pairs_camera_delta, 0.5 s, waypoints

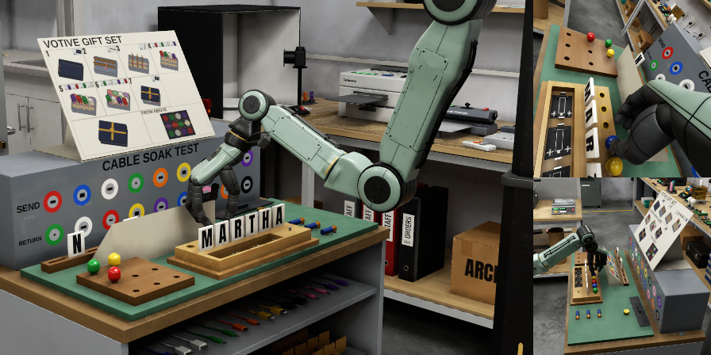R -110 90 1892, 11 96 26, -97 16 -17, 28, tips 19 32 148, 31 80 150, 8 80 150, -13 48 79. Base. Camera 627, 1 -97 -24

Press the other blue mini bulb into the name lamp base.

position x=+0 y=+5 z=+1 rotation rx=-0.3 ry=-0.1 rz=-0.2 grip=-1 thumb thumb_x=+1 thumb_y=+0 thumb_z=+2 index index_x=+0 index_y=+0 index_z=+0 middle middle_x=+0 middle_y=+0 middle_z=+0 ring ring_x=+0 ring_y=+0 ring_z=+0 | base forward=+0 left=+0 turn_left=+0.0
